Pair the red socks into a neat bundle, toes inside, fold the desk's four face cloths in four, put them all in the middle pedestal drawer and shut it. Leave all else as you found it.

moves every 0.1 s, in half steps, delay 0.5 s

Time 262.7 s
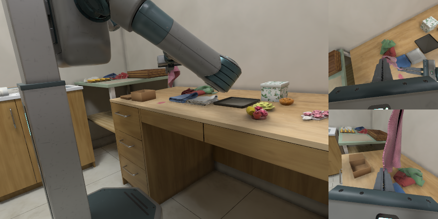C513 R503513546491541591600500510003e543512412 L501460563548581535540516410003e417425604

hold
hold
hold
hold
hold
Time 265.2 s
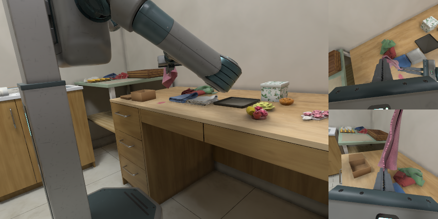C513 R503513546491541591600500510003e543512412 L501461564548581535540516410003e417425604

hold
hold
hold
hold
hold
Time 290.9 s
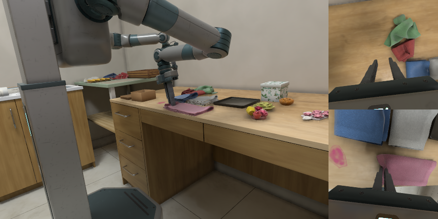C513 R505556506513598484560480423007e550485451 L514525599520598509563495422042e417455605

R501490496e506478505
R503482497e509468508
R502472494e513460506
R504464493503500503500
R507456488506500505500
R511450483511502509500
R516446477514502511500
R521446471517500514500
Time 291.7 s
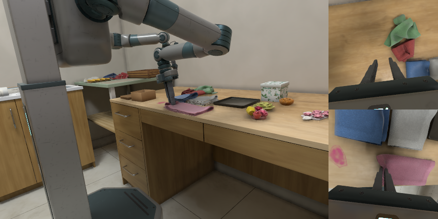C513 R505554505513598484560480423007e552480452 L514525599520598509563495422042e417455605

R526448465517500514500
R533452457519500515500
R535458454519500515500
R537466448520500516500
R539474446520500516500e515498362
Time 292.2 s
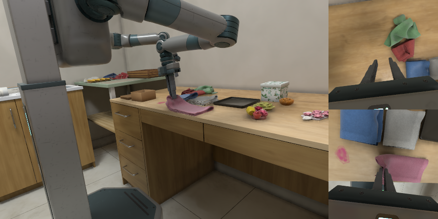C513 R508544502507599492561489421007e558474443 L514525599520598509562494422042e417455605

R540482445520500516500e508502351
R541488443520500516500
R542498442522500518500
R544508440523500519500
R544518440524500517500
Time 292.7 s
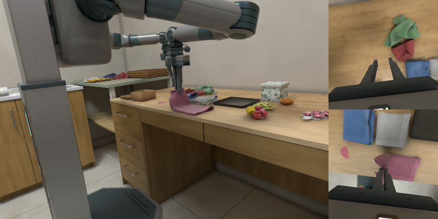C513 R515535492495600506561507421006e564471417 L514524599520598509562495422042e417455605

R542526442524502517500
R537530448521502515500
R533530457519502515500
R528532463517500514500
R525534469517500511500
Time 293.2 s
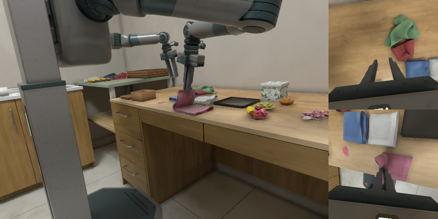C513 R524536480483596521559528424006e561470385 L514524599520598509563495422042e417455605

R521536471515500510500
R516534477512500507500
R510526485
R504514493503500503500
hold
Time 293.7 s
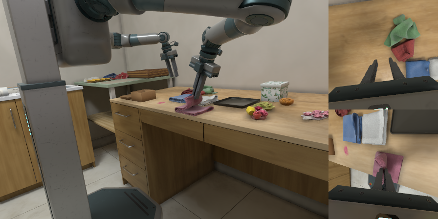C513 R531543471472590535555544429006e554469364 L515524599520598509563495422042e417455605

hold
hold
hold
hold
R497496500
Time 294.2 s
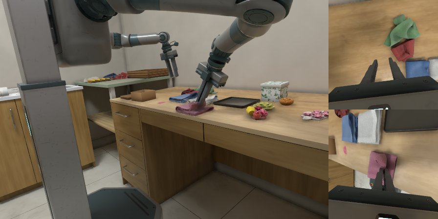C513 R534548468469587539553550431006e551469359 L515524599520598509563495422042e417455605

R494496501
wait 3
R498504499
R497510497
R495516496
R495516496
hold
hold
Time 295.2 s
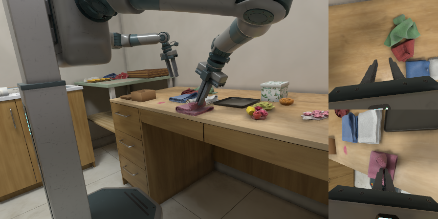C513 R533547468469587539553550431006e551469359 L515524599520598509563495422042e417455605

R497500500
hold
hold
R500496497494500495510
R504496493488500490524
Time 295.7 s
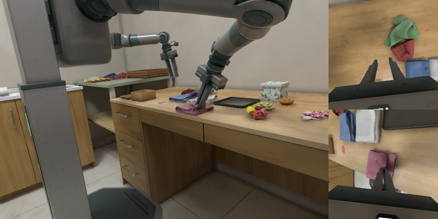C513 R533550467469587539553550431006e551470359 L515524599520598509563495422042e417455605

R506494489485500487500
R509492486483500486500
R514492480483500486500
R517492476483500486504
R520492470485500487500
R522488467486500489500
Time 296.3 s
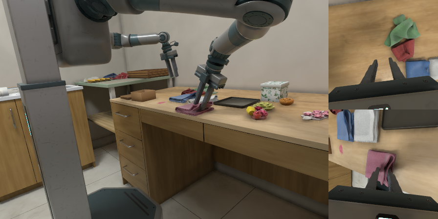C513 R533550467473590535555544429030e552470360 L515524599520598509563495422042e417455605

R526482465488500490500
R526474465488500490500
R523464469489500491500
R517458476492500494500e504472495
R510458485495498496500
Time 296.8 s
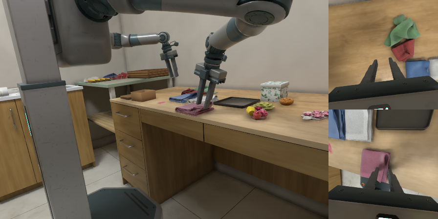C513 R537549461482595524558530425034e553469362 L515524599520598509563495422042e417455605

R505460494
R500462503500496497500
R501464508503494497503
R501464514504490495500
R503464518504488495500
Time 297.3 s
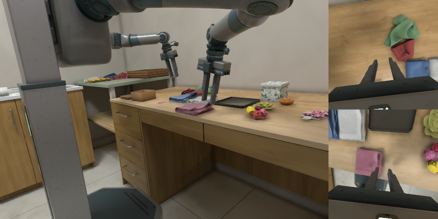C513 R542542455487598518560522423034e553464359 L515524599520598509563495422042e417455605

R504464524505486494500
R503464528508484494500
R502464533509480492500
R500464538512478492500
R499466546512476492500
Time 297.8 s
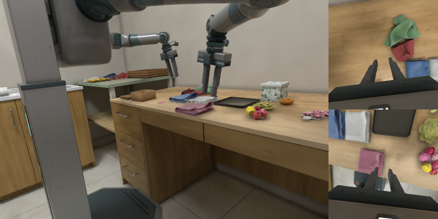C513 R543535457488598518564521426037e554461360 L515524599520598509563495422042e417455605

R499466551513474490503
R497466557515472491500
R495466563516470490500
R491468571519468490500
R491468578519466490500
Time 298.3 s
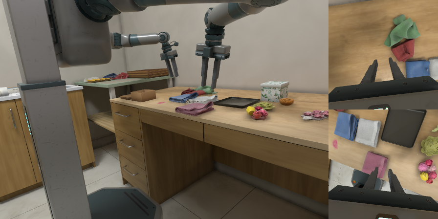C513 R544527464491597523575522438037e556460364 L515524599520598509563495422042e417455605

R487468585522464489500
R486470587520464491500e518506556
R488480562516474493500
R492488535
hold
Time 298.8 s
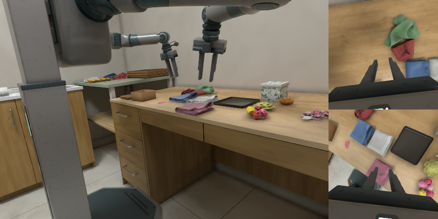C513 R543521478491594532588522459040e559461372 L515524599520598509563495422042e417455605

hold
hold
hold
L502500501502514501500
L503500503505526504500
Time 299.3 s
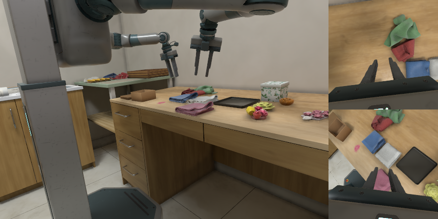C513 R541517490489591540595521477040e561462379 L515525599520598509563495422042e417455605

L506500505506536505500
L506498505508540506500e517490495
L506500508508540506500e517488495
L505500507508540506500
L506502505506540505500
L508502506506540505500
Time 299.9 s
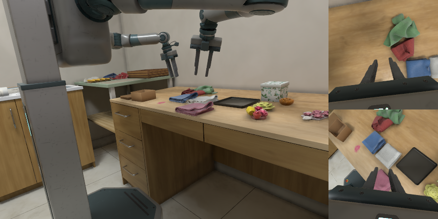C513 R541517490490591540595521477040e561462379 L515525599519598509555496417042e418455605

L508504506507540504500
L506504505507540504500
L506504505507540504500
L506504505506540505500
L506504505506540505500
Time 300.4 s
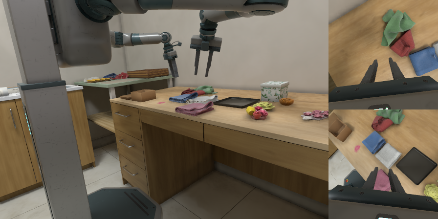C513 R541517490489591540595521477040e561462379 L517525601517598508529503404042e420453604

L506504505506540505500
L506504505506540505500
L507504504506540505500
L508504506506538505500
L506506505506538505500e519496492
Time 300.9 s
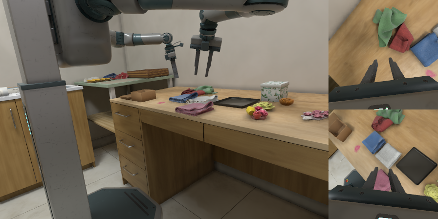C513 R541517490490591540595521477040e561462379 L519526602517598508499508400042e423453603

L506506505505538504500
L506506505505540504500
L507506504505540504500
L506506505505538504500
L506506505505538504500
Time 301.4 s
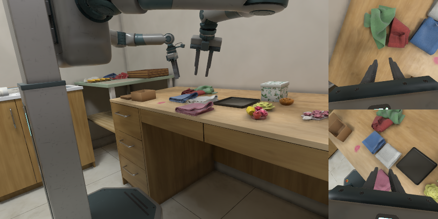C513 R542517490490591540595521477040e561462379 L521528603515599508470512405042e426453602

L506506505505540504500
L506506505505542504500
L507506504505544504500
L506506505505546504500
L506506502505546504500
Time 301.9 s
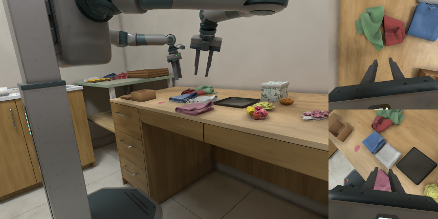C513 R542517490490591540595521477040e561462379 L522529604514599507444513418042e428453601

L505506504505548504500e520502491
L506506502505548504500
L507508504505548504500
L507508504505548504500
L506510502505548504500
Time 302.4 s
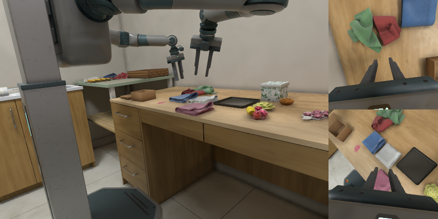C513 R542517490489591540595521477040e561462379 L524531606513599506421514440042e431454600

L506510502505548504500
L506510502505546504500
L507512504505544504500
L507512504505542504500e524506486
L506514502505540504500e524506486
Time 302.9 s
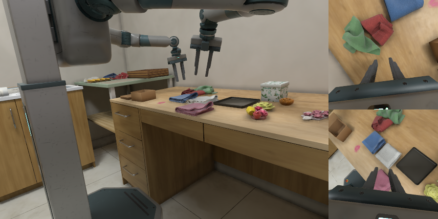C513 R542517490490591540595521477040e561462379 L526533606511599504405512472042e434455598

L506514502505538504500e524504486
L509516502503536503500
L510518500503534503500
L509520502503530503500
L509522502503526503500
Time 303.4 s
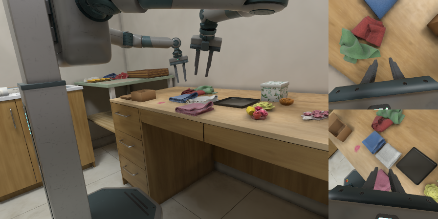C513 R542517490489591540595521477040e561462379 L528536607510599504401509505042e438456596

L509522502502520501500
L512524502502516501500
L512528502502512501500
L514542499499508504500
L517554495496504507500
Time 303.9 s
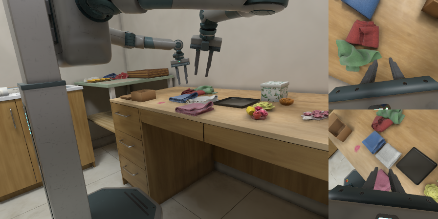C513 R542517490489591540595521477040e561462379 L530540608508600504405506530042e441458593

L512550495
L508538494
L502524494
L501514496
L498508499
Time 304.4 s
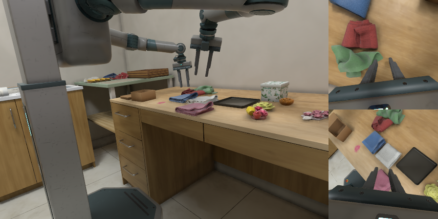C513 R541517490490591540595521477040e561462379 L533547608506600503408504539042e448463588

hold
hold
hold
hold
hold
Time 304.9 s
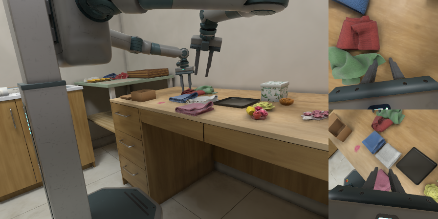C513 R541517490490591540595521477040e561462379 L535554607504600502408503540042e452467584

hold
L494498501
hold
hold
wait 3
L497502500
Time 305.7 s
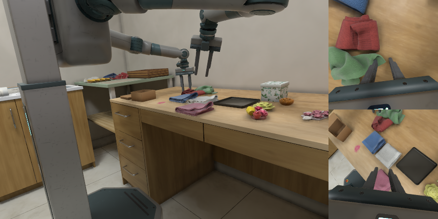C513 R542517490489591540595521477040e561462379 L535555607504600502408503539042e452467584

L497504500
L497506500
L497506500
L497506497
hold
L496504499
L498504499
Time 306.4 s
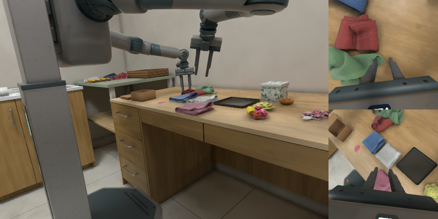C513 R542517490489591540595521477040e561462379 L535556607504600502408503539042e452467584

L503504497498500499500
L504504495498500499493
L507504495
L507502495498500499493
L508502494500500497500
L508502494498500496494
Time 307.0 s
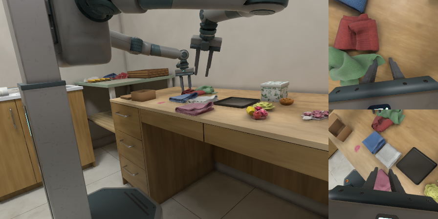C513 R541517490490591540595521477040e561462379 L535556607504600502408503539042e452468583

L508502494
L506502492498500496494
L509502492499500494500
L505502494499500494494
hold
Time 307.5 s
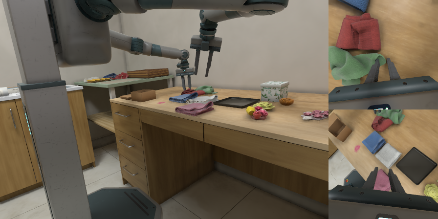C513 R542517490489591540595521477040e561462379 L537556606506600501408505539022e453468582

L500504497498500499497
hold
L497504497500500500497
L497504497
hold
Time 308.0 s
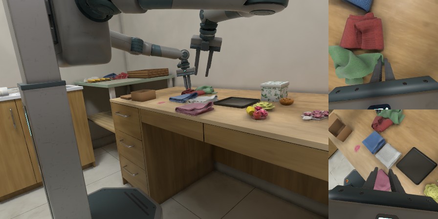C513 R542517490489591540595521477040e561462379 L539556606509600500408509539010e453469583

R497498500
hold
L496504499500500500504
hold
hold
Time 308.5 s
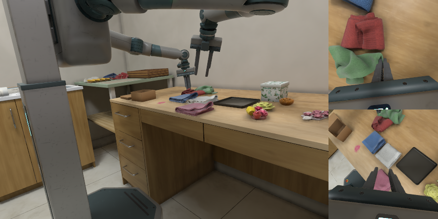C513 R542517490489591540595521477040e561462379 L539556605510600500408509539003e453469583

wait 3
R493496505503498500500 L496478517505496494500
R490494510507496498500 L493450533509490486500
R486492514510496498500 L493426543511484483500
R483490517511496496500 L490414538507482482500
R483490517511496496500 L488410527501480486500
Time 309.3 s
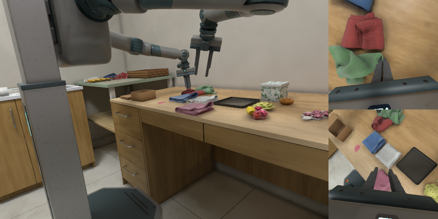C513 R541517490489591540595521477040e561462379 L539556605510599500408509539004e452469583

R486492517511496496500 L489410520496478489500
R486492517511496496500 L490410512491474492500e476460519
R486492517513496497500 L488410511489472491500e481456520
R485490519513494497500 L490410510488470490500
R483490517513494497500 L490408510485468487500
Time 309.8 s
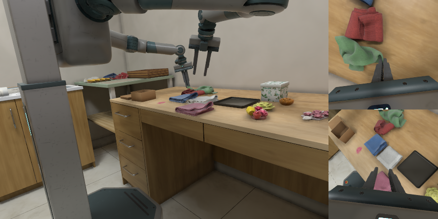C513 R539516493490589545596521480040e561463379 L538543613520598507406517530003e442462592

R483490517513494497500 L491408508485466487500
R483492517511496496500 L492408506483466486500
R483490517514496496500 L491410505485466487500
R482490519514496496500 L491408505485466487500
R482490519514494496500 L489406504486466489500e474460513
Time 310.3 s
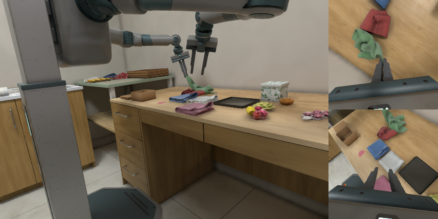C513 R537514496490585552597520486040e561464378 L537524615526597504404525509003e435453598

R482490522514494496500 L486402499486464489500
R481488523517494495500 L481394495488464490500
R480488525517494495500 L473392488488462490500
R478486526519494495500 L467390483489462488500
R477486525519492495500 L462392480489462488500
